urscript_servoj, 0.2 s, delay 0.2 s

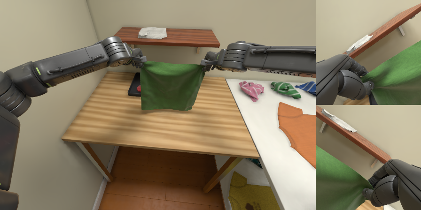R joints 118 37 -122 95 52 -40 87, 671 -136 1171, 35 17 -92, 93 0 36, 0, tips 12 40 101, 14 48 105, 3 46 104, -10 42 103, -24 43 92. L joints 93 41 -87 94 47 -55 68, 674 133 1171, 35 -17 -92, -93 0 -36, 0, tips 14 -43 101, 19 -47 107, 3 -37 102, -10 -38 102, -23 -40 92. Torso joints 797. Base. Head 6 45. Camera 137 8 1470, 71 7 -70, 10 -100 0
servoj([2.0601, 0.6412, -2.1354, 1.6566, 0.9072, -0.6899, 1.5164]) # right
rq_move(255) # right
set_thumb([0.012, 0.040, 0.101]) # right
set_index([0.014, 0.048, 0.105]) # right
set_middle([0.003, 0.046, 0.104]) # right
set_ring([-0.010, 0.042, 0.103]) # right
set_little([-0.024, 0.043, 0.092]) # right
servoj([1.6313, 0.7180, -1.5253, 1.6401, 0.8150, -0.9580, 1.1859]) # left
rq_move(255) # left
set_thumb([0.014, -0.043, 0.101]) # left
set_index([0.019, -0.047, 0.107]) # left
set_middle([0.003, -0.037, 0.102]) # left
set_ring([-0.010, -0.038, 0.102]) # left
set_little([-0.023, -0.040, 0.092]) # left
set_torso([0.797])
set_base([0.000, 0.000, 0.0000])
set_head([0.0979, 0.7786])

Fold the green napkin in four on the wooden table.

servoj([2.1328, 0.7674, -2.1316, 1.9489, 0.8168, -0.8335, 1.6330]) # right
set_thumb([0.016, 0.059, 0.090]) # right
set_index([0.016, 0.032, 0.099]) # right
set_middle([0.003, 0.040, 0.101]) # right
servoj([1.6405, 0.8451, -1.5110, 1.9361, 0.7689, -1.0910, 1.3122]) # left
set_thumb([0.017, -0.061, 0.090]) # left
set_index([0.016, -0.027, 0.097]) # left
set_middle([0.004, -0.035, 0.101]) # left
set_torso([0.799])
set_head([0.0974, 0.7813])
